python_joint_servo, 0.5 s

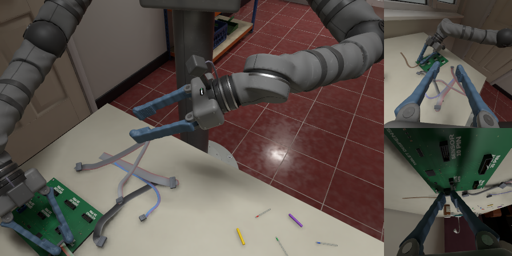R joints 54 19 -39 44 96 -73 -44, 750 -158 35, 33 57 -75, -90 44 -6, 13. L joints 55 40 -62 100 118 -48 153, 567 -8 232, 18 -90 -39, -97 -22 8, 44. Camera 913 159 593, -69 -13 -71, -17 98 -1
right.servo_j([0.938, 0.325, -0.687, 0.760, 1.672, -1.270, -0.774])
right.gripper.move(0.013)
left.servo_j([0.965, 0.701, -1.079, 1.737, 2.064, -0.838, 2.664])
left.gripper.move(0.044)

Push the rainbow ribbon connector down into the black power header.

right.servo_j([0.932, 0.312, -0.682, 0.720, 1.668, -1.254, -0.813])
right.gripper.move(0.008)
left.servo_j([0.965, 0.700, -1.079, 1.733, 2.065, -0.840, 2.663])
